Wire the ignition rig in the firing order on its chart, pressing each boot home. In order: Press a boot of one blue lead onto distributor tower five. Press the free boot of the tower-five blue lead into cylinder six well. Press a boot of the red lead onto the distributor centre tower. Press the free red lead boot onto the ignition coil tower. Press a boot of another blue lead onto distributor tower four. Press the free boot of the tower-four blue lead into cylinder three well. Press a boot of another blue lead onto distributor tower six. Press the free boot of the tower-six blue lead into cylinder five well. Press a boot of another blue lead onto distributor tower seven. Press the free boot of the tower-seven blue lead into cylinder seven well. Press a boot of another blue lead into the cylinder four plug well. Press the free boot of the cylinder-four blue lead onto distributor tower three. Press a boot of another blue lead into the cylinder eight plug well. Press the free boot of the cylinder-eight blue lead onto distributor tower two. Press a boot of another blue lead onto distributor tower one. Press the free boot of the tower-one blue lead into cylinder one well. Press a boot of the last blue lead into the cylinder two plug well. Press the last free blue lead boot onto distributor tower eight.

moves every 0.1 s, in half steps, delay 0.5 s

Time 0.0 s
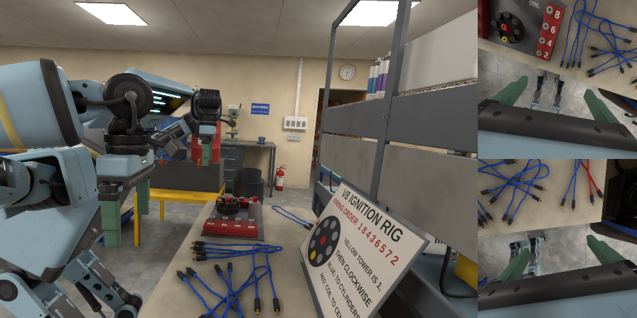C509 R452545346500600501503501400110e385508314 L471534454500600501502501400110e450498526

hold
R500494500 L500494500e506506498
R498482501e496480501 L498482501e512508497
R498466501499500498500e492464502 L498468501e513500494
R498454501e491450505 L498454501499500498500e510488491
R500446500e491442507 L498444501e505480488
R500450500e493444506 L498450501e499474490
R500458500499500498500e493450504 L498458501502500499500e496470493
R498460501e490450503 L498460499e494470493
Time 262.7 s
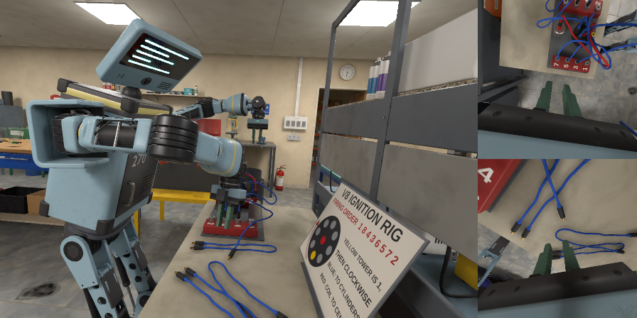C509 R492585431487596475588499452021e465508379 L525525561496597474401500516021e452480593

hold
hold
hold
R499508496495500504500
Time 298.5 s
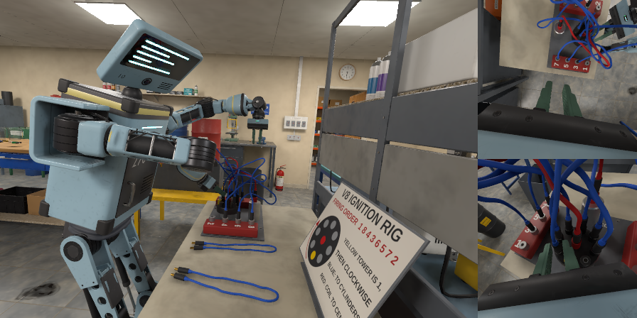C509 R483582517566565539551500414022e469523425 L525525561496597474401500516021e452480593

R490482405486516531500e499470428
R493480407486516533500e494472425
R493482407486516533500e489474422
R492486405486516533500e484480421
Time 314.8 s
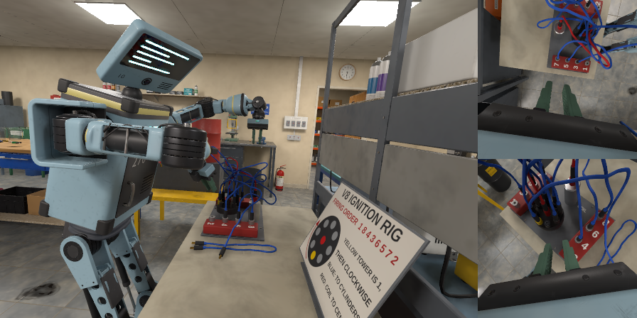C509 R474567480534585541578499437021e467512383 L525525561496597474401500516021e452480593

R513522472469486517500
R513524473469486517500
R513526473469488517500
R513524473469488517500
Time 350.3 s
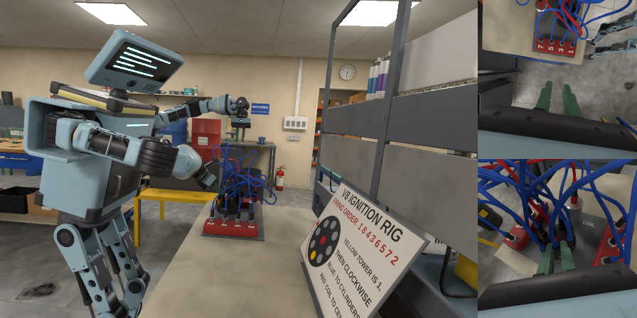C509 R483578504561569538554499416014e444524407 L503525582496597474401500516021e430480615

R500526500
R502524499
R500518500499500502500
R500508500
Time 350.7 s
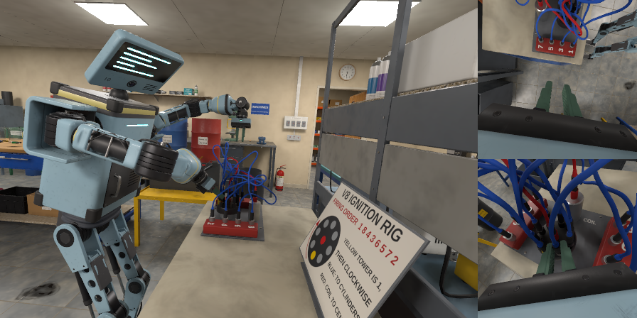C509 R483582504562569539554499416014e443526407 L502525582496597474401500516021e430480615

R500498500
hold
R500496500
hold
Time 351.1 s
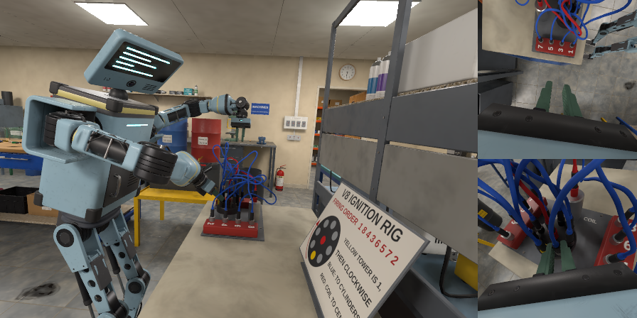C509 R483584504562568539554499416014e443528407 L502525582496597474401500516021e430480615

hold
R500496500500500500510
R500496500500500500508
hold
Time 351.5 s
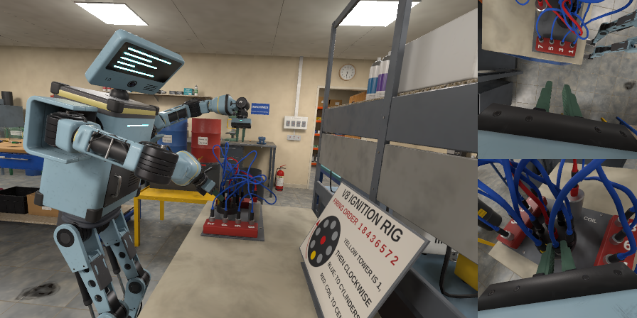C509 R483584504562569539554499416014e443528407 L503525582496597474401500516021e430480615

hold
R498500499
R485486490
R472468481
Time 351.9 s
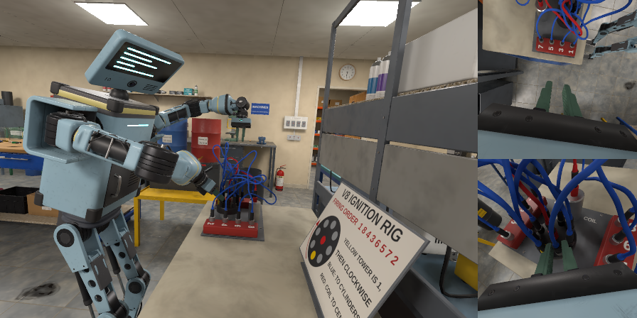C509 R483583504561569539554499416023e443528407 L503525582496597474401500516021e430480615

R466460474e493472469
R464458468500500500529e490468465
R464454460501496502500e485464452
R463452450499490502500e477458440
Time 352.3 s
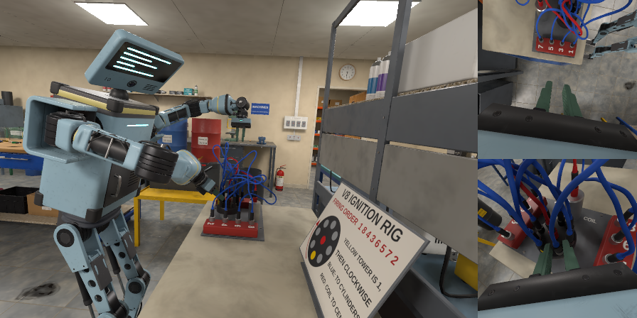C509 R482583503561569539554499416022e443527407 L503525582496597474401500516021e430480615

R465450441497486505500e466450429
R468450436496482507500e454442424
R473454431496480507500e443442420
R480460427496480507500e434450419
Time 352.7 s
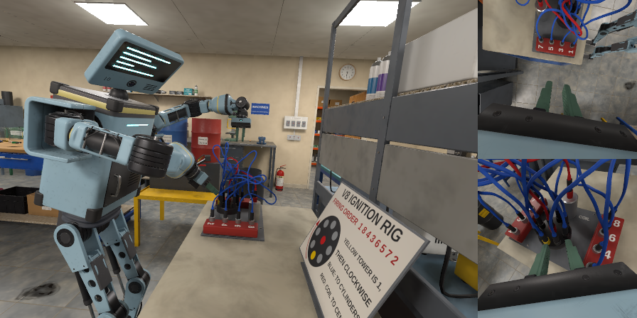C509 R475574497561569539554499416038e442522401 L502525582496597474401500516021e430480615

R489468422497480505500e424462421
R495478421501480502500e418474427
R503490427502478499500e420486435
R507498436503472497500e430494451
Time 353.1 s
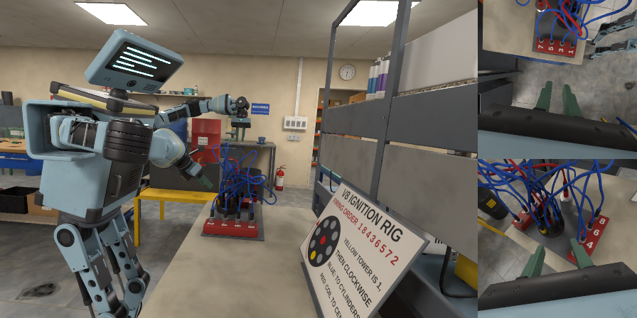C509 R467563483554572544564499423051e434511385 L502525582496597474401500516021e430480615

R512500445505472496500e442498464
R515504448505472496500
R515504448505472496500
R511506449505474496500
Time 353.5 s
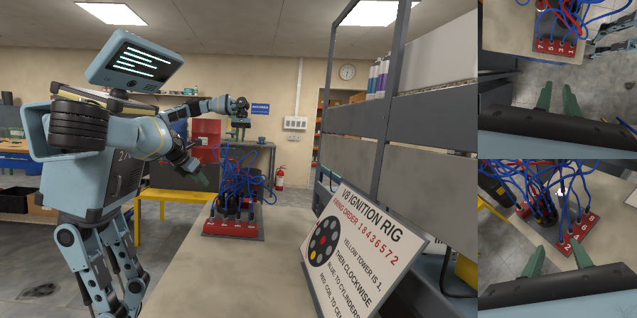C509 R465557466545573551575500434051e418503368 L503525582496597474401500516021e430480615

R509504452505476496500e473534485
R511502456504482499500
R507502465502488499500
R504498484
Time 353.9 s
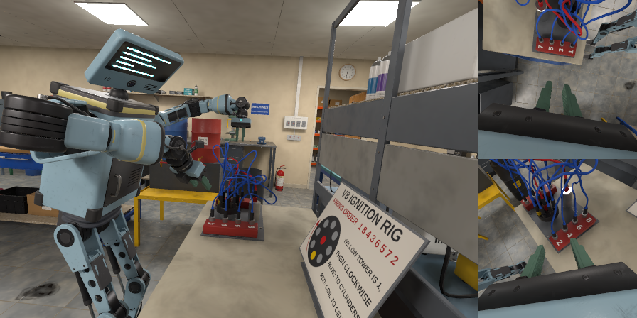C509 R468557454535570562587500450051e405502359 L502525582496597474401500516021e430480615

hold
hold
hold
hold
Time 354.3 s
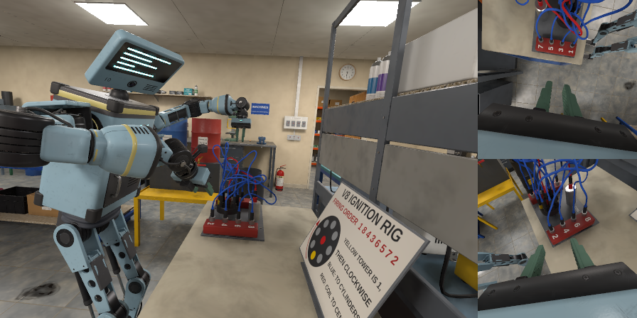C509 R471557443526567570594500465051e398509355 L503525582496597474401500516021e430480615

hold
hold
hold
hold
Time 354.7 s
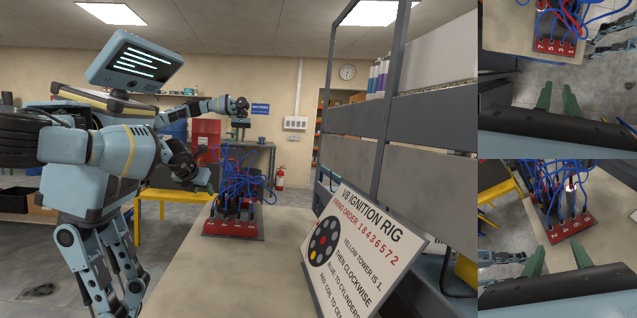C509 R471557443526567570594500465051e398509355 L503525582496597474401500516021e430480615

hold
hold
hold
hold
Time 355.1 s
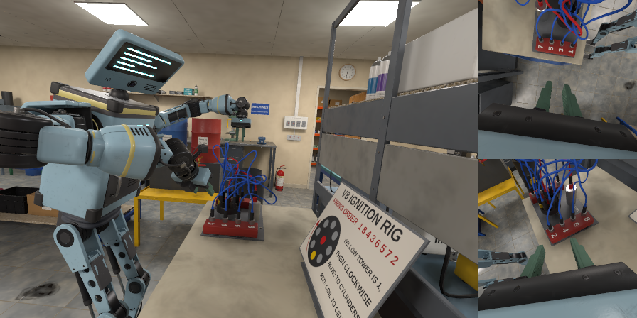C509 R471557443526567570594500465051e398509355 L503525582496597474401500516021e430480615

hold
hold
hold
hold
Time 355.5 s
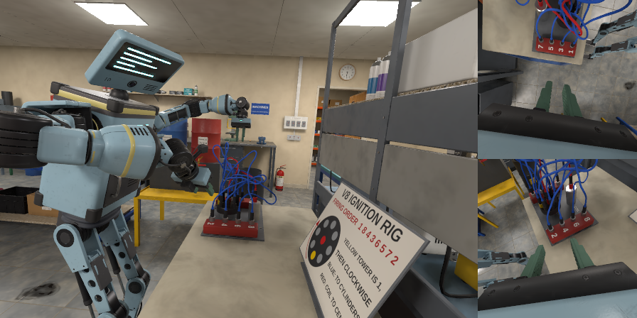C509 R471557443526567570594500465051e398509355 L503525582496597474401500516021e430480615

done
